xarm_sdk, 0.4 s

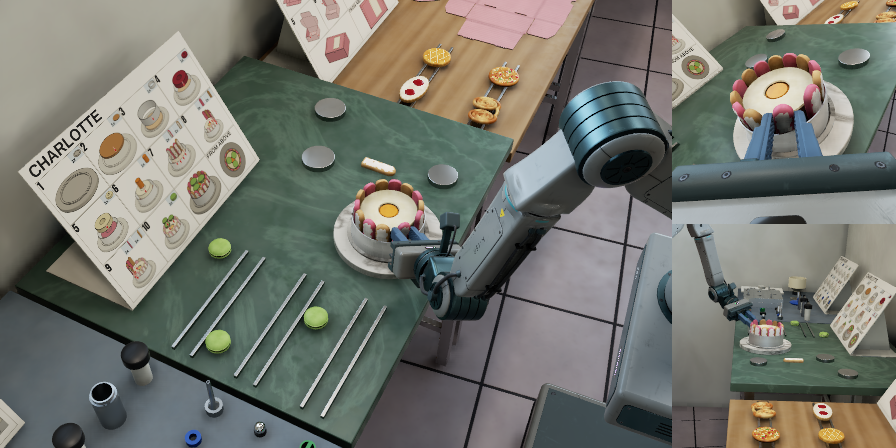R 557 52 79, 60 -70 -38, -79 -58 -20, 22. Base. Camera 312 899 1065, 27 -62 -74, -92 -40 -1
arm.set_servo_cartesian([557.0, 51.9, 79.4, -152.9, -64.5, -78.7])
arm.set_gripper_position(171)
base.move(0.0, 0.0, 0.0)

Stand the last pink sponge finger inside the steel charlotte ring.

arm.set_servo_cartesian([557.0, 52.1, 79.3, -152.9, -64.4, -79.2])
arm.set_gripper_position(195)
base.move(0.1, 0.0, 0.0)
